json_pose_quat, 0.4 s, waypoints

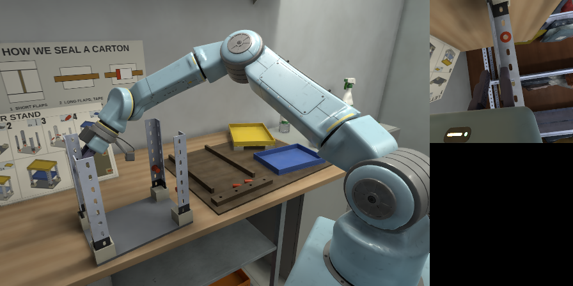R 711 173 176, 23 67 -70, -95 33 0, 20. Base. Camera 90 480 480, 52 -77 -38, -83 -56 -1
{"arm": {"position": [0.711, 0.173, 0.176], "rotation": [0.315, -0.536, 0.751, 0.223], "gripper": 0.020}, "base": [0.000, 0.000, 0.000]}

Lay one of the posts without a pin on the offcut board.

{"arm": {"position": [0.711, 0.173, 0.177], "gripper": 0.000}}
